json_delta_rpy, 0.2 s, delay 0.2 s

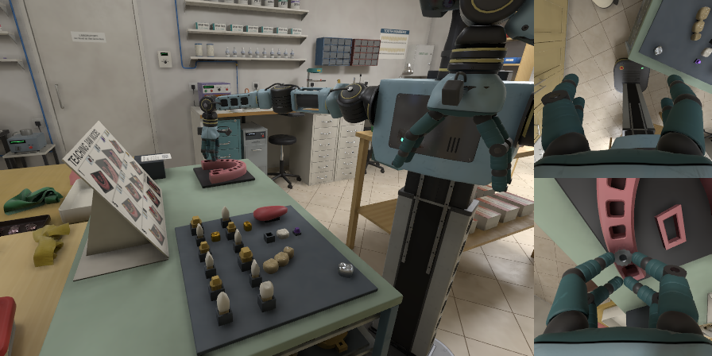R 258 -786 64, 4 -5 -100, 75 66 0, 19, tips 18 -17 131, 19 18 131, -19 8 128, -19 -8 127. L 398 105 280, 0 0 -100, 0 -100 0, 112, tips 19 66 131, 19 -66 131, -19 -66 131, -19 66 131. Base. Camera 868 197 418, -64 -67 -37, -72 69 0

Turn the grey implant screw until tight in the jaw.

{"right": {"position": {"x": -7.0, "y": 1.1, "z": -0.2}, "rotation": {"roll": 0.1, "pitch": 0.1, "yaw": -22.3}, "grip": 0.04}}
